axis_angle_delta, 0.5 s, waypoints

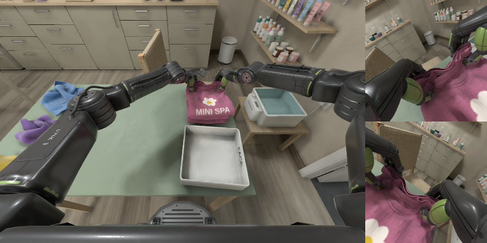R 685 -180 62, 14 27 -95, 97 18 19, 11, tips 16 36 122, 21 61 124, 4 64 124, -12 62 121, -28 64 109. L 684 -60 63, 14 -28 -95, -96 21 -20, 26, tips 15 -27 124, 21 -67 125, 4 -67 125, -12 -68 122, -27 -70 109. Base. Head 0 52. Camera 100 -2 521, 61 0 -79, 0 -100 0

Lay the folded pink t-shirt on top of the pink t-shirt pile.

right position: 0.8 -0.1 0.2; rotation: 0.24 -0.95 -0.20 3.4; gripper: 1.4; thumb: -0.1 -0.4 0.2; index: 0.0 0.0 0.1; middle: 0.0 -0.2 0.1; ring: 0.0 -0.4 0.0; little: 0.0 -0.4 0.0
left position: 0.9 0.0 0.2; rotation: -0.27 -0.91 0.32 3.8; gripper: 2.6; thumb: 0.0 0.0 0.0; index: 0.0 0.1 0.0; middle: 0.0 0.1 0.0; ring: 0.0 0.0 0.0; little: 0.0 0.0 0.0
base: 0.0 0.0 0.0
